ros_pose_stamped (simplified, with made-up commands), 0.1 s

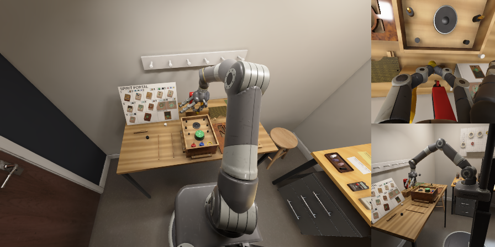R 699 -3 144, 1 12 -99, -6 99 12, 0, tips 0 -11 175, 30 126 156, 0 11 178, -30 126 156. Base. Head -5 50. Camera 17 149 823, 63 -6 -77, -9 -100 0
pose: {position: {x: 0.6985, y: -0.0025, z: 0.1445}, orientation: {x: -0.030, y: 0.998, z: 0.058, w: 0.007}}
gripper: {position: 0.0000}
thumb: {thumb_x: 0.0000, thumb_y: -0.0112, thumb_z: 0.1752}
index: {index_x: 0.0303, index_y: 0.1260, index_z: 0.1558}
middle: {middle_x: 0.0000, middle_y: 0.0105, middle_z: 0.1780}
ring: {ring_x: -0.0303, ring_y: 0.1258, ring_z: 0.1560}
base: {forward: 0.0000, left: 0.0000, turn_left: 0.000}
head: {pan: -0.093, tilt: 0.881}

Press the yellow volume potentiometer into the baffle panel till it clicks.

pose: {position: {x: 0.6636, y: -0.0123, z: 0.1804}, orientation: {x: -0.027, y: 0.998, z: 0.054, w: 0.001}}
thumb: {thumb_x: 0.0000, thumb_y: 0.0242, thumb_z: 0.1517}
index: {index_x: 0.0303, index_y: 0.1256, index_z: 0.1558}
middle: {middle_x: 0.0000, middle_y: -0.0437, middle_z: 0.1345}
ring: {ring_x: -0.0303, ring_y: 0.1266, ring_z: 0.1554}
head: {pan: -0.094, tilt: 0.881}
